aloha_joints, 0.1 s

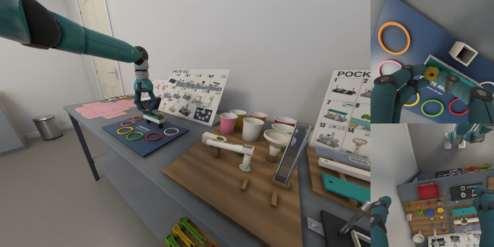R joints 99 103 -54 124 124 -106 -39, 284 -332 370, 0 0 -100, 0 100 0, 126, tips 0 -75 146, 12 74 147, -12 74 147. L joints 51 80 -47 58 -89 82 -67, 445 622 84, 0 0 -100, 58 -81 0, 13, tips 0 16 144, 12 -17 146, -12 -10 145. Torso joints 481. Base. Head 46 24. Camera 172 66 270, 64 66 -41, 72 -70 0
[0.889, 1.404, -0.820, 1.004, -1.549, 1.431, -1.164, 0.10, 0.000, 0.016, 0.144, 0.012, -0.017, 0.146, -0.012, -0.010, 0.145, 1.726, 1.806, -0.950, 2.170, 2.171, -1.858, -0.678, 1.00, 0.000, -0.075, 0.146, 0.012, 0.074, 0.147, -0.012, 0.074, 0.147, 0.481, 0.000, 0.000, 0.000, 0.800, 0.419]

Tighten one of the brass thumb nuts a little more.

[0.896, 1.400, -0.821, 0.998, -1.552, 1.436, -1.253, 0.00, 0.000, -0.012, 0.129, 0.012, 0.011, 0.133, -0.012, 0.006, 0.136, 1.725, 1.804, -0.951, 2.169, 2.170, -1.858, -0.678, 1.00, 0.000, -0.075, 0.146, 0.012, 0.074, 0.147, -0.012, 0.074, 0.147, 0.481, 0.000, 0.000, 0.000, 0.800, 0.419]
